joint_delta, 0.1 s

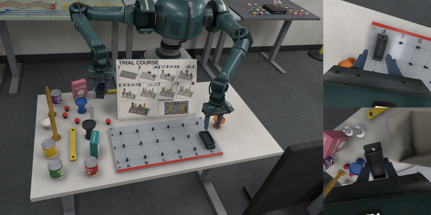R joints 94 104 -108 120 -98 78 -148, 280 -467 124, 0 0 -100, 27 96 0, 39. L joints 95 -3 -126 52 -72 58 53, 603 6 104, 21 0 -98, 1 -100 0, 52. Torso joints 429. Base. Camera 1332 -577 934, -70 30 -65, 29 95 12

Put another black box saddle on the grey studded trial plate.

R559509561510550612500486 B500500500
